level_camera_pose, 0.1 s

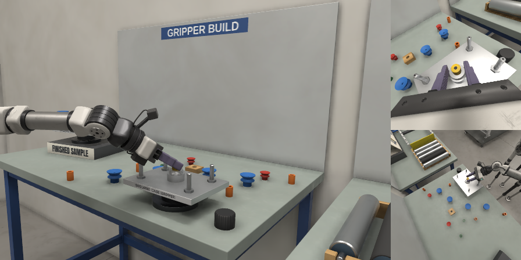R -52 222 810, 77 54 34, 40 0 -92, 36. Base. Camera 335, 0 16 99, 100 -2 0
R487556452577554534540500408036 B500500500

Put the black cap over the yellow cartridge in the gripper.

R487554452
